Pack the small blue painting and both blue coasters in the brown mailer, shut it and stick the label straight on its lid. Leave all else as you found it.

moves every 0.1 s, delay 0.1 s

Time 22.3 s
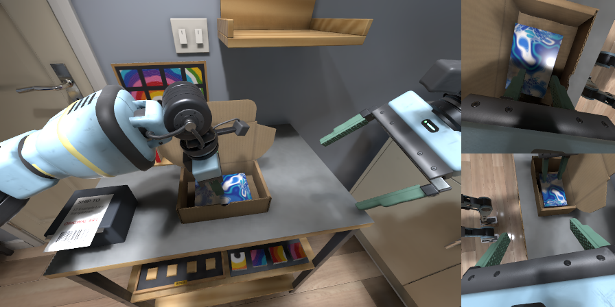C540 R548553302438577516486469594110e641543256 L491579319519597516520512403031e410544281

L463494499504483496500
L463494499504483496500
L464494499504483496500
L463495501504483496500
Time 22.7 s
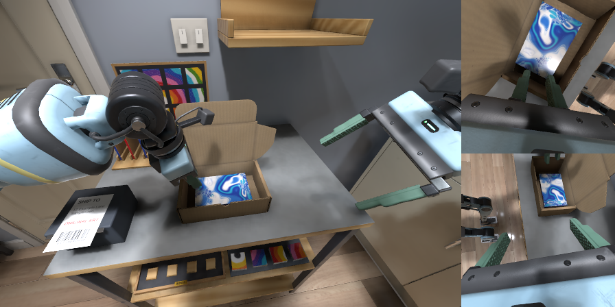C540 R548552302438577516486469594110e641543256 L476576319520594527545515412030e395544273

L463495503503482496500
L464495506503482496500
L466495510504483496500
L467495513504483496500
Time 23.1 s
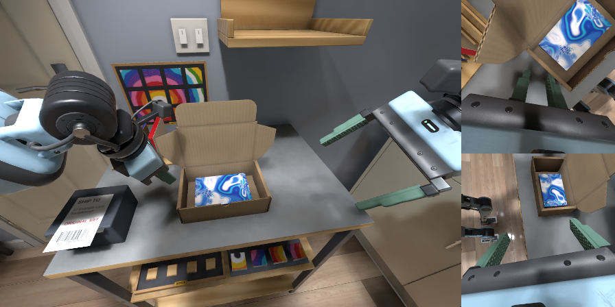C540 R548552302438577516486469594110e641543256 L460574321517591537567516428030e384546265

L468495517504483496500e486498486
L470494522504483495500
L474494526504483495500
L476495528504483496500
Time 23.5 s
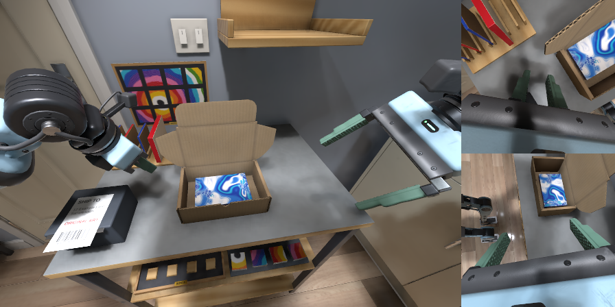C540 R548553302438577516486469594110e641543257 L446571329513588546584514448030e379546260

L479495531504483496500
L481495532504483495500
L483495533504482495500
L483495534505482496500
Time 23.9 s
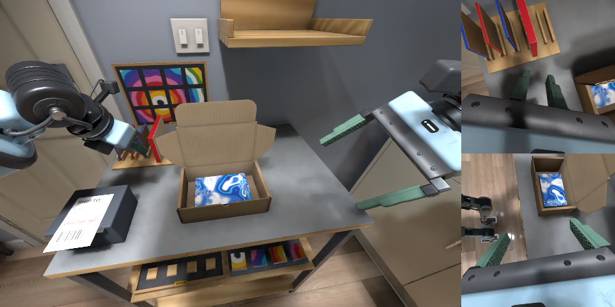C540 R548553302438577516486469594110e641543257 L437569342507585553596510472030e382546262

L484495534505483496500
L484496534505483496500
L485497535504483496500e514496512
L485500534504484496500
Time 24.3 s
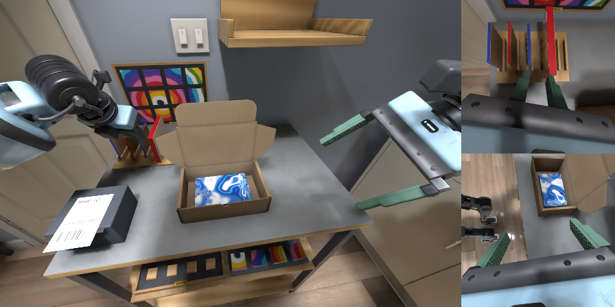C540 R548553302438577516486469594110e641543257 L431568355498581558600505495030e385546266

L489504529503488497500
L493510521502494498500
L497508511501498499500
hold
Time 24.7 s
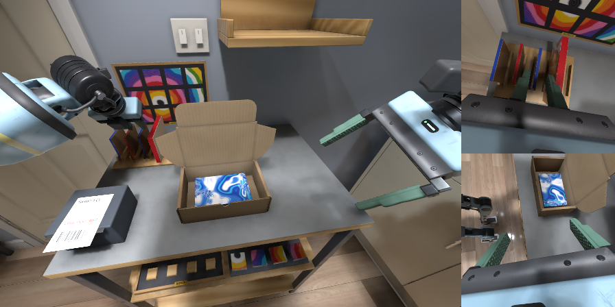C540 R548553302438577516486469594110e641543256 L426570368492579560599500513030e392546271

hold
hold
L499508506
L499515512
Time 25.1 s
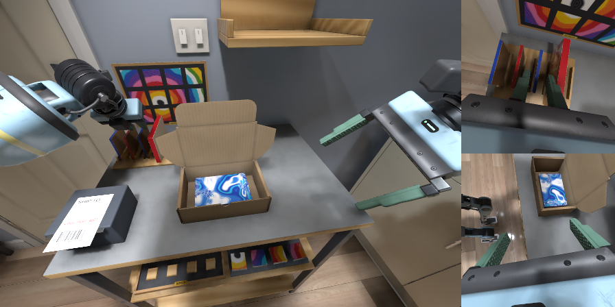C540 R548552302438577516486469594110e641543257 L426570369492579561599500513030e392547271

L499520514
L499519514
L498517512
L498513510
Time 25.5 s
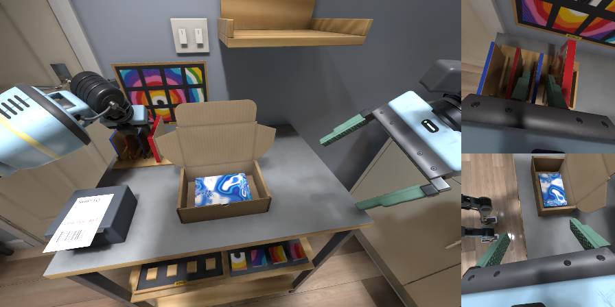C540 R548553302438577516486469594110e641543257 L425579375492579561599500513030e396550274

L499508506
hold
hold
L500499500501500500494
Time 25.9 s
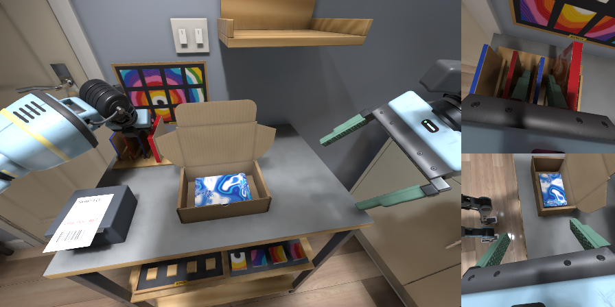C540 R548553302438577516486469594110e641543257 L425581377492579561599500513030e397551274

L500500500
L500500500500500500494
L500500500
L500500500500500500494
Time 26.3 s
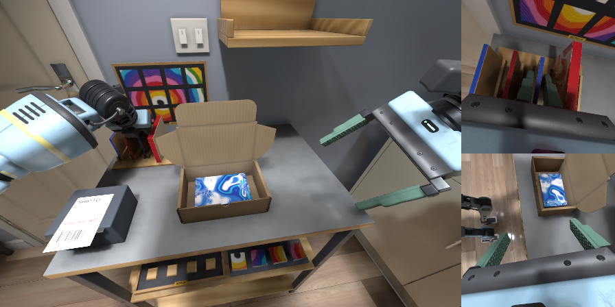C540 R548553302438577516486469594110e641543257 L425581377492579561599500513018e397551274

hold
L500500500500500500496
hold
L500500500500500500497
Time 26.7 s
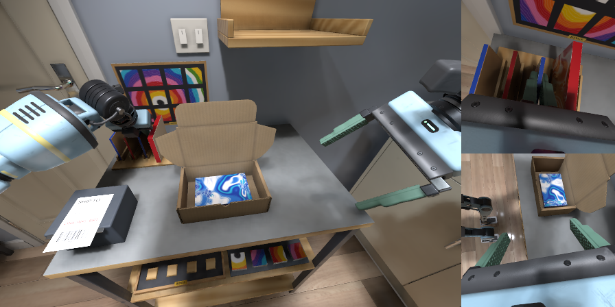C540 R548553302438577516486469594110e641543257 L425581377492579561599500513007e397551274

hold
L500498500
L500490500
L501482499
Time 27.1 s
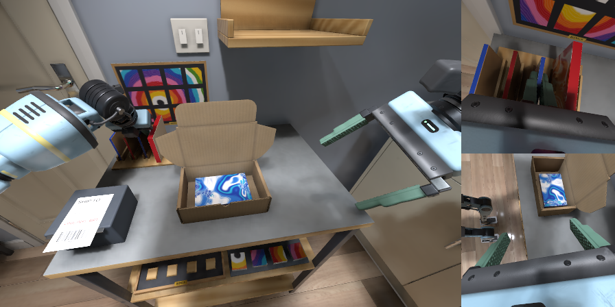C540 R548553302438577516486469594110e641543256 L425581377492579561599500513007e397550274

L502479494500502501500
L503480486500505503500
L506482473501509505500
L510486460501514506500
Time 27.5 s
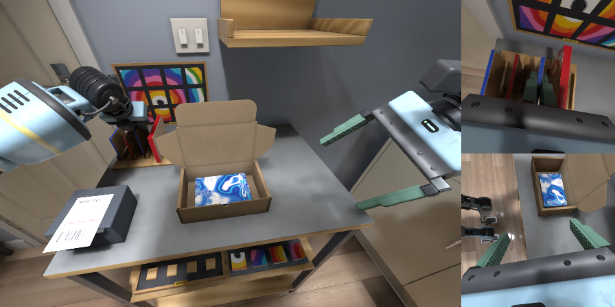C540 R548553302438577516486469594110e641543256 L425573374492579561599502510007e395547273

L511487453501517507500
L512487452501517507500e471494474
L514488453501517507500
L517488455501518507500
